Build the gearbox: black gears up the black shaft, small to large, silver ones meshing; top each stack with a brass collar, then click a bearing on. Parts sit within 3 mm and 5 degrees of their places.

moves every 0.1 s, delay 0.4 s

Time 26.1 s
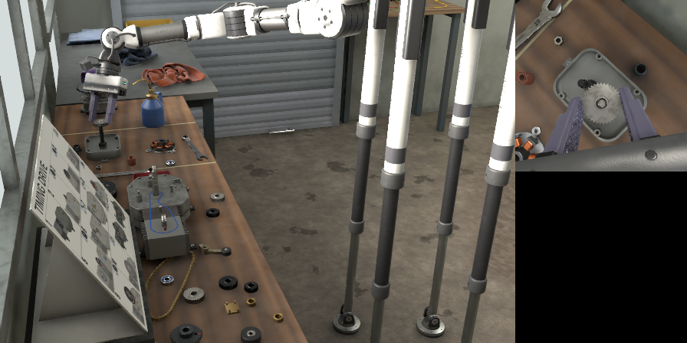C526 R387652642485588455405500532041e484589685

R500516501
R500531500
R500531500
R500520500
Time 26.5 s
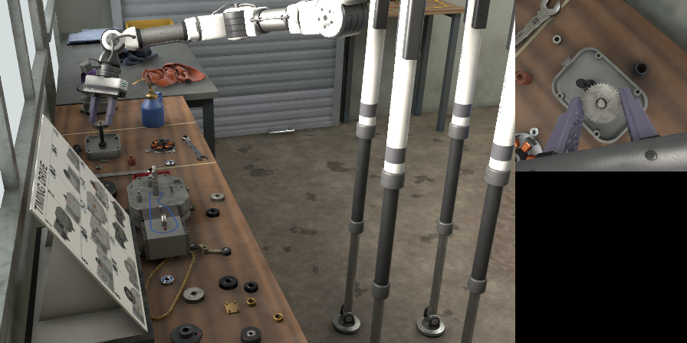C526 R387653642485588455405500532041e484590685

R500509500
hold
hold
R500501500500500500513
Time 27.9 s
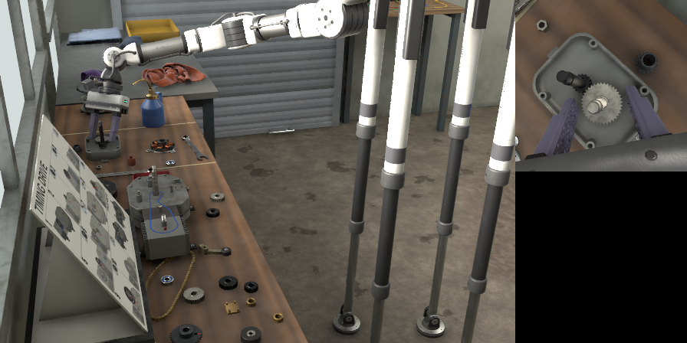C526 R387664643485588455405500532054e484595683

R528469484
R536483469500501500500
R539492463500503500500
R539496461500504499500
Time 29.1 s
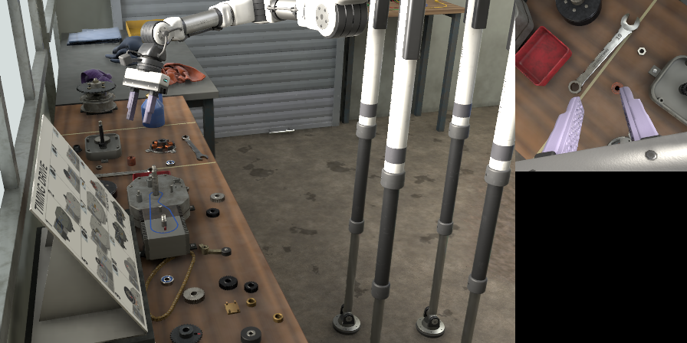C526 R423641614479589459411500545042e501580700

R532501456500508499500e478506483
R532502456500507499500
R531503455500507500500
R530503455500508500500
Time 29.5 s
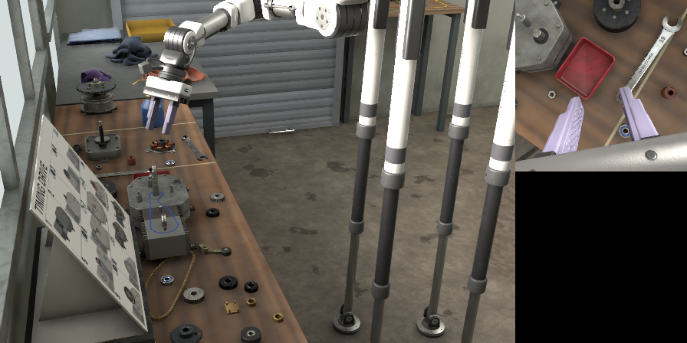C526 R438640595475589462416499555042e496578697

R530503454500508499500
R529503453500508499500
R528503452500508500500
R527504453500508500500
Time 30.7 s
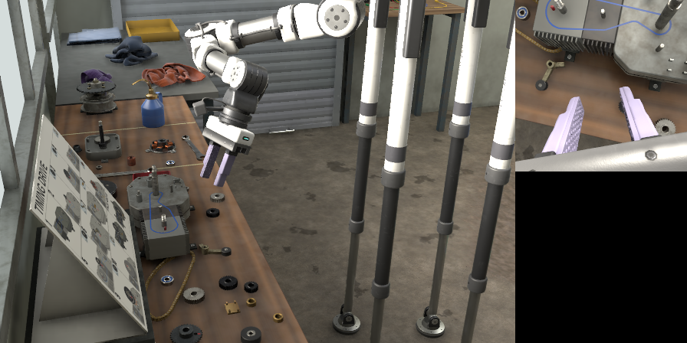C526 R476646535465590474439500580042e462595634

R520508450499507500500
R520508449499506500500
R519509449500505500500
R516513450500504500500
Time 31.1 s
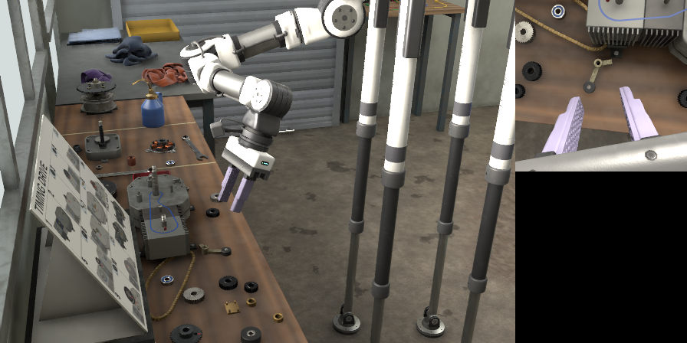C526 R486649513464591479448500586042e464599606

R512520452
R505523462499501500500
R497523478
R494517492
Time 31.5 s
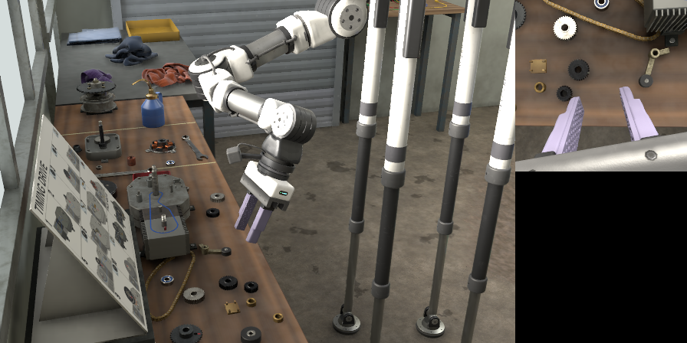C526 R494654491462591482456499590042e474600582

R496508498
hold
R499500500
hold
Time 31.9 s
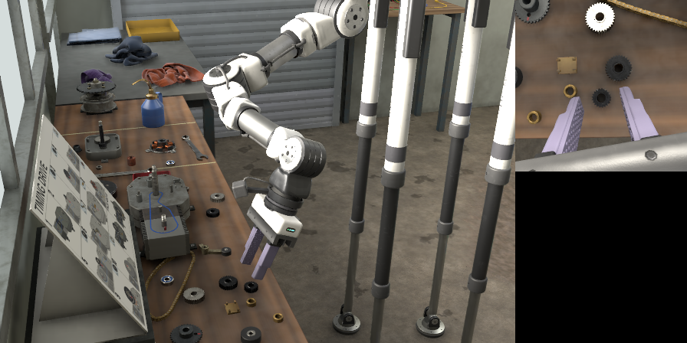C526 R495663481462591483457499590042e480603573

hold
R501507500
R501513499
R501514499
R501510500
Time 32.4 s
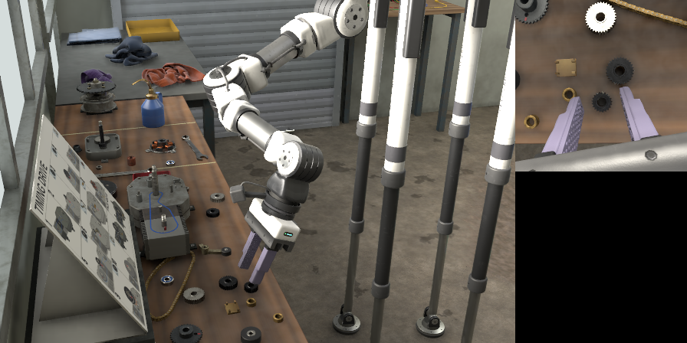C526 R495663480462591482457500590042e480603574

R500505500
hold
R500500500
R500500500500500500460
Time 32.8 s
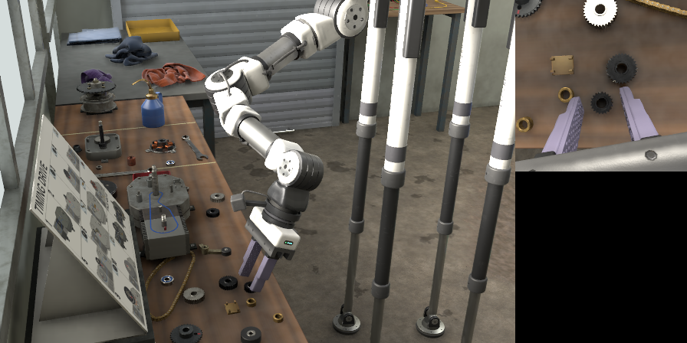C526 R495669480462591482457500590042e481605573

R500500500500500500460
R500500500500500500460
hold
R500500500500500500460
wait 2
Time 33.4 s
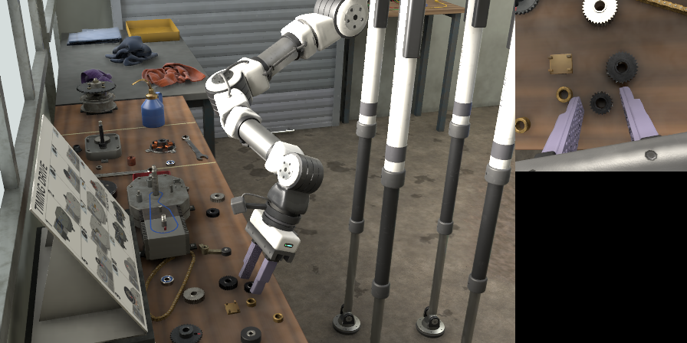C526 R495669480462591482457500590040e481605574

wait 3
R500486503
R498473508
R495470523500501500500
R492476540500502500500
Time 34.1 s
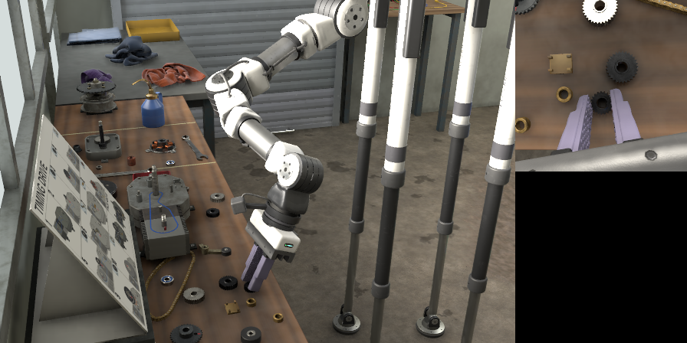C526 R495669480462591482457500590022e481605574

R489484550500504500500
R487492554501505500500
R486496554501507500500e481496543
R485496554500508500500e481487543
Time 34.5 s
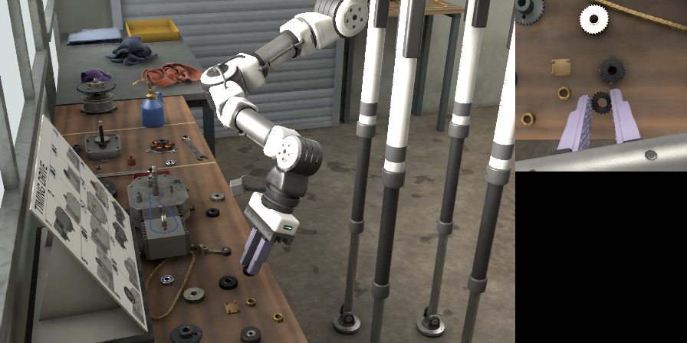C526 R494659487461590482458500591022e474602582

R484496555501509500500e484490545
R483496554501509499500e486486546
R481496553501510499500e487480547
R479495553501510500500e491484550
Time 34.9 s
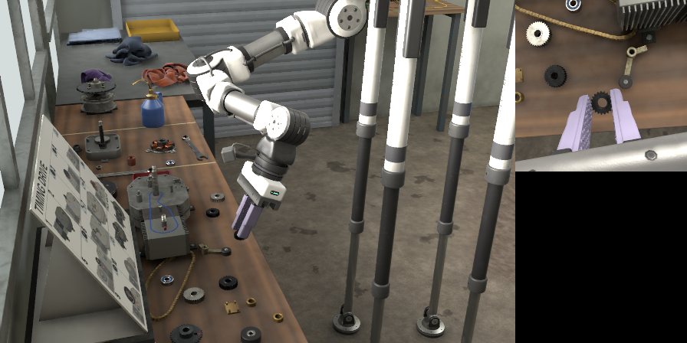C526 R488655510460590485465501594022e466600601

R478496553501510500500e497492552
R477496552500510500500e501493553
R475495551500510500500e505493554
R474495550501509500500e508492553
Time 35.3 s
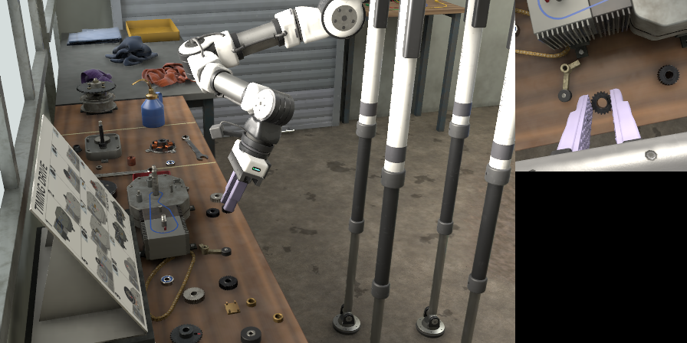C526 R480652533459591490478500598022e461594621

R473495549501509500500e511490552
R472495548500509500500
R470495547500509500500
R468495546501510500500
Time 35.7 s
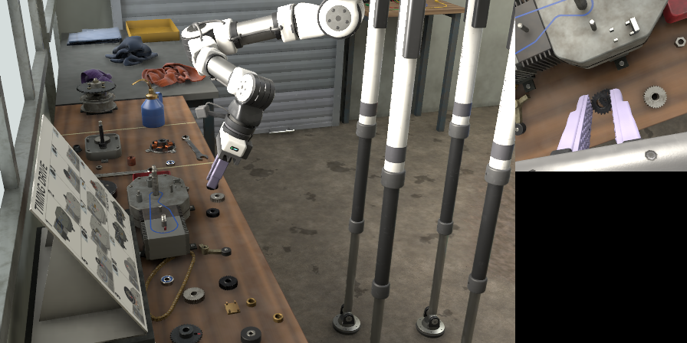C526 R469650555458591496493501600022e463591645

R466494544501510500500
R466494543500509500500
R465495543500509501500
R464495542500509501500
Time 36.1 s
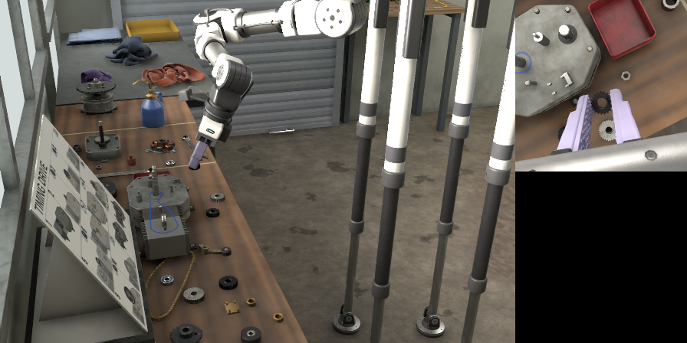C526 R457648575458591502506500600022e470586666

R462495540500509500500
R461494539500509500500
R460494538500509500500
R459495537500510500500
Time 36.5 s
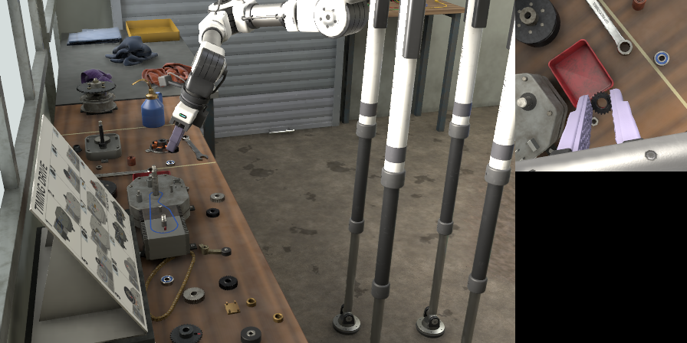C526 R441646594458591508520500598022e478583680

R458495536500509500500
R458494535500508501500
R457494533500507501500
R456496532501506500500
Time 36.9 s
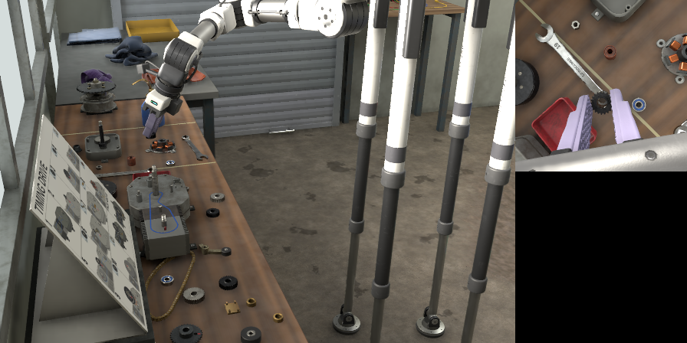C526 R424644611460591514533500594022e483580686

R456499531501504500500
R459503528500503501500
R470510520
R484515510
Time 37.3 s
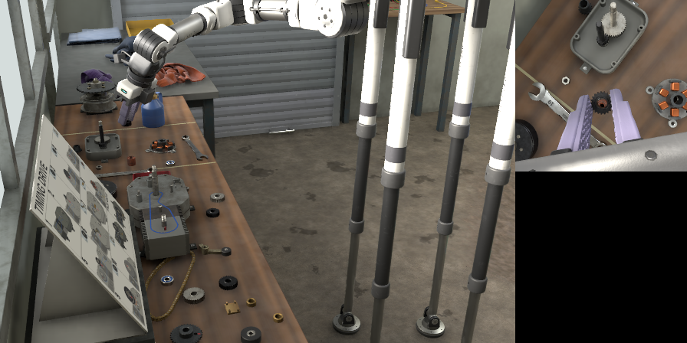C526 R405642625462591518544500590022e482578685

R494512503
hold
hold
hold
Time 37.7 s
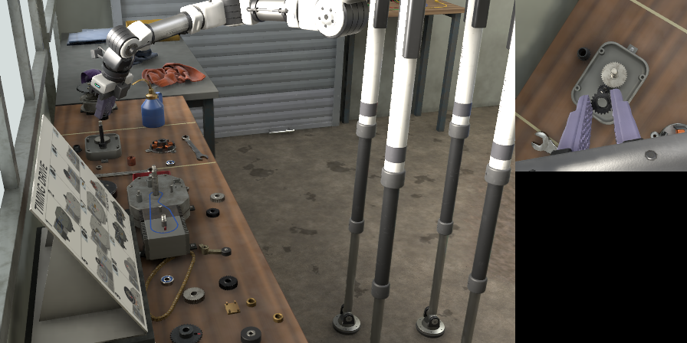C526 R390645636463591520548500588022e480580683

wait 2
R499503499
R498506499
R499508499
R500507500
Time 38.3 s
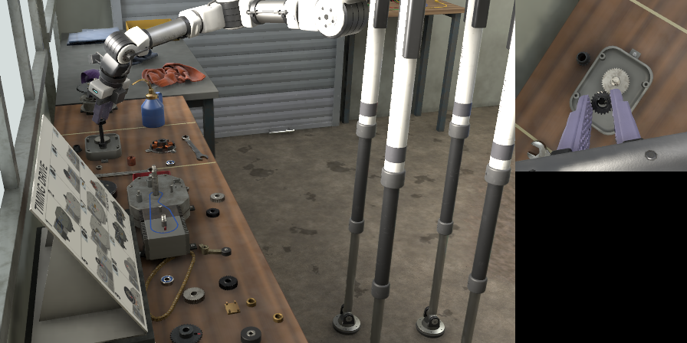C526 R389647636462590520548500588022e480581682

R500504500
hold
hold
R500502500
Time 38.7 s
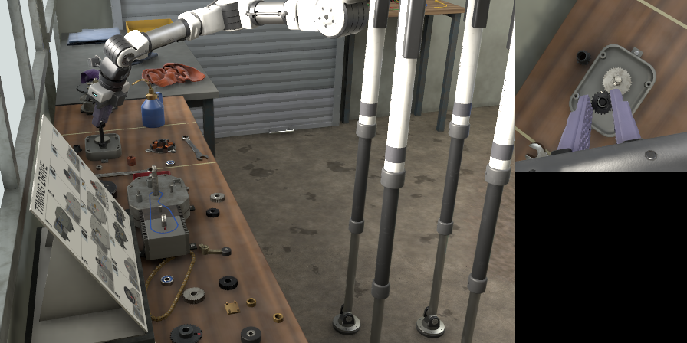C526 R389650636463591520547500588022e480582682

R500504500
R500506500
R500506500
R500504500
hold
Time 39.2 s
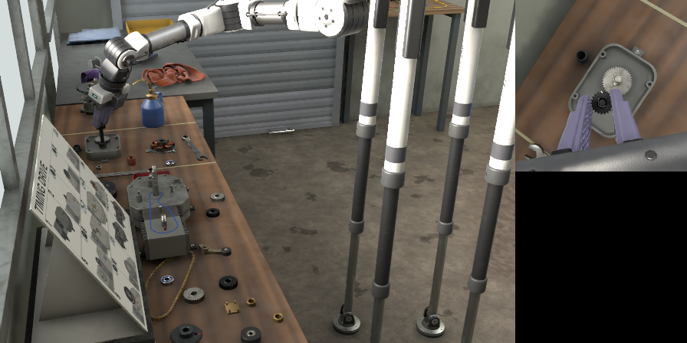C526 R389650636462590520547500588022e480583682

hold
hold
R500512500
R500524500
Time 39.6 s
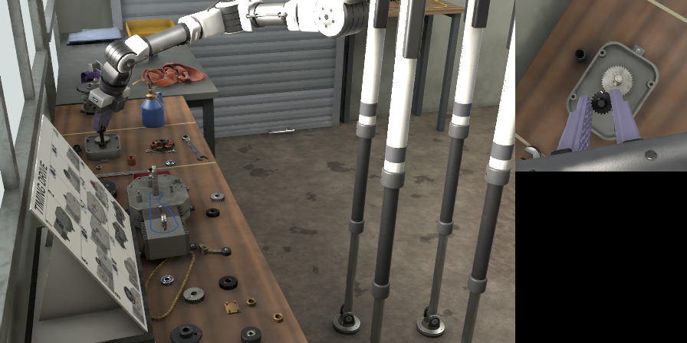C526 R389653636462590520547500588022e480584681

R500523500
R500515499
R500507500
hold
hold
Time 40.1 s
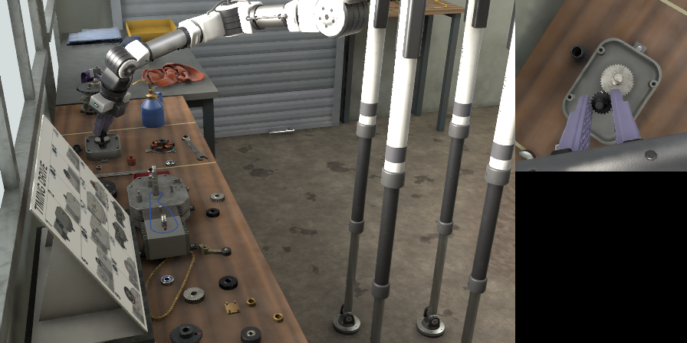C526 R389659636463591520548500588022e480588680

R500502500
R500501500500500499513
hold
hold
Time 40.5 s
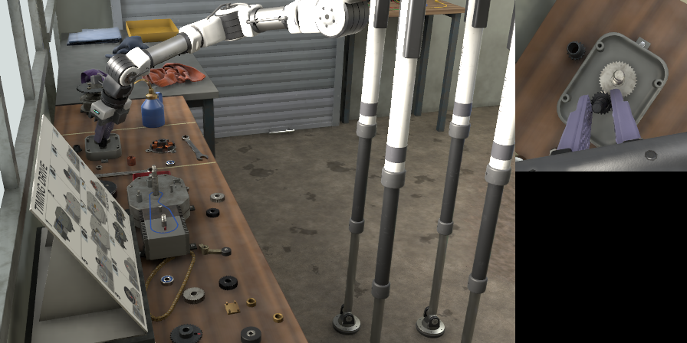C526 R389661636462590520548500588022e480588680

hold
R500498499
R503487498
R507474496500500500521
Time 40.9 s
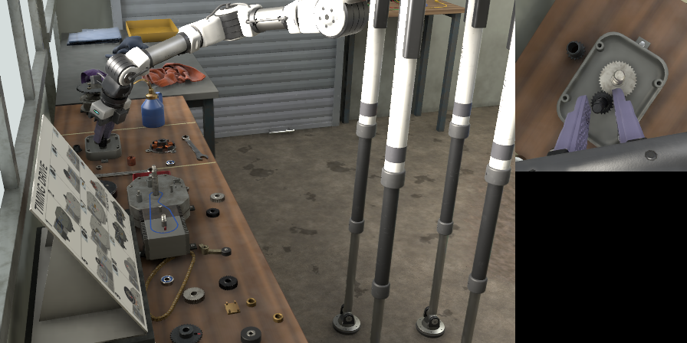C526 R389661636463591520548500588035e480588680

R514462492
R520459486
R528469477500499500500
R536482469
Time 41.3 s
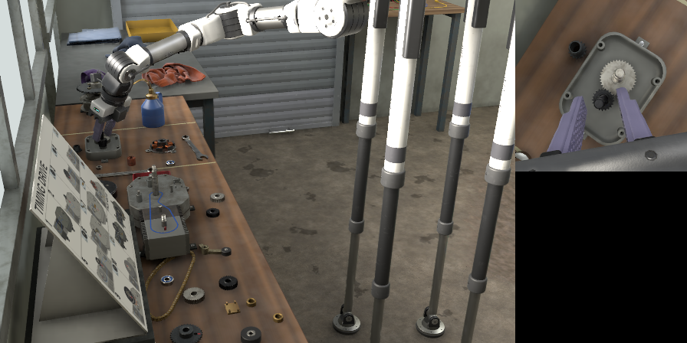C526 R390656635463591520548500588049e480586681

R539490465500499500500
R539494464500498500500
R538496462500497500500
R538497461500497500500
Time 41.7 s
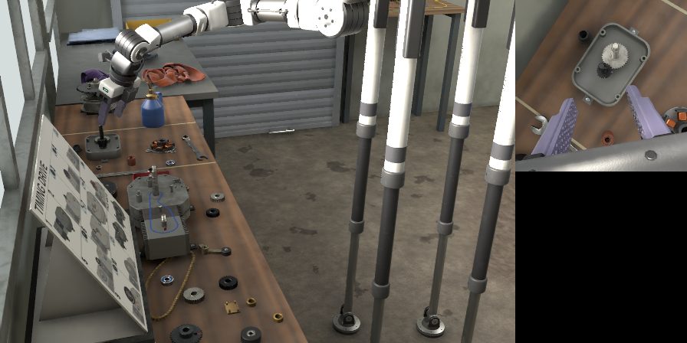C526 R402642626462591520547500588056e481579684

R537497459500496500500
R535497459500496500500
R533498458500496500500
R532498457501496500500
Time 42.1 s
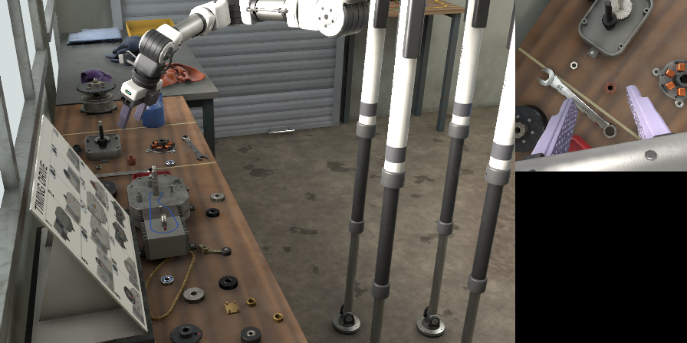C526 R419640610461590518543501590056e479579682

R531499455501496500500
R530499454500496500500
R529500453500495500500e479492459
R527501453500496500500e479483455
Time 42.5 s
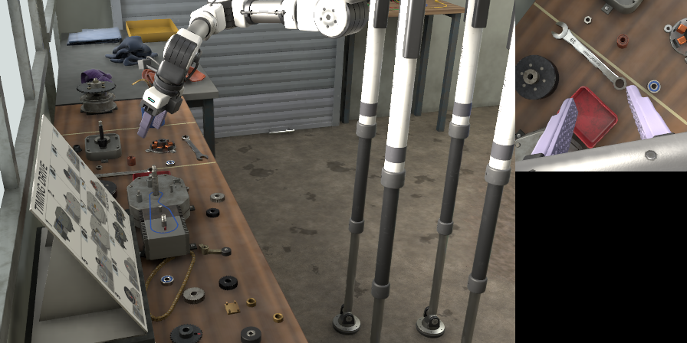C526 R434638592459590516538500593056e472580672

R525501452500496500500
R524501451500496500500e485492450
R522502450500496500500e488486447
R521502450500496501500
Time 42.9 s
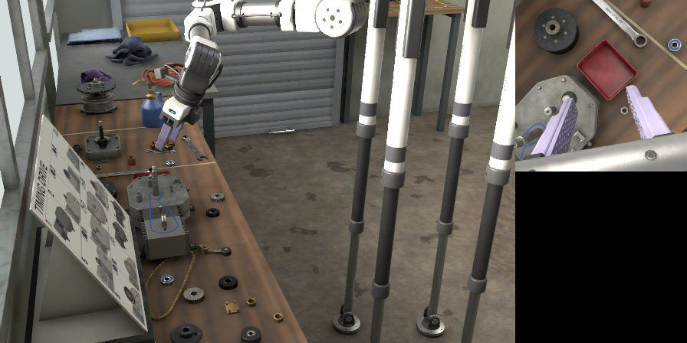C526 R447638572458589514532500595056e463577654

R519503449500495501500
R518505449499495500500
R515504448499496500500
R514504447500496500500
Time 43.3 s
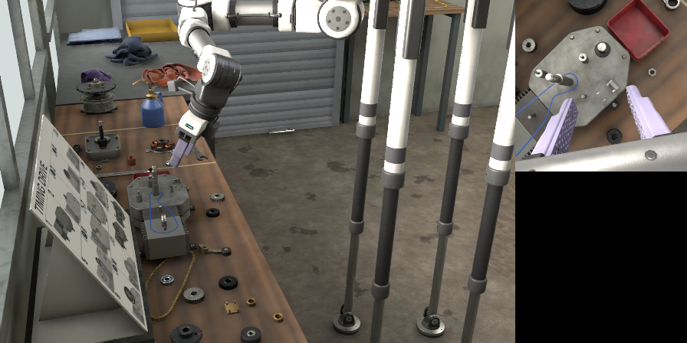C526 R457639550456589512526500597056e458573630

R513505447500496500500
R511506447499495501500
R509506447499495501500
R508506447500496501500
